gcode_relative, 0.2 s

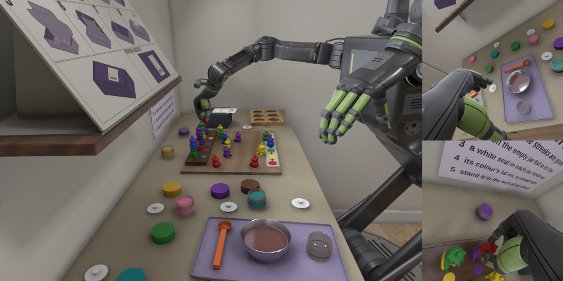R 593 -329 98, -3 4 -100, 58 -81 -4, 8, tips 15 30 125, 16 62 126, 6 44 65, -10 43 57, -22 42 52. L 397 400 273, 0 0 -100, -100 0 0, 96, tips 15 12 123, 21 -106 124, 4 -106 125, -13 -107 122, -28 -104 102. Base. Camera 714 834 458, -12 -92 -37, -99 15 -6

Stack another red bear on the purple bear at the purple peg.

T1 G91 G1 X0.3 Y-0.5 Z-2.0 A0.0 B0.0 C0.0 S0.0
T1 M100 (thumb) -0.9 -5.5 1.9
T1 M100 (index) -0.9 5.8 1.5
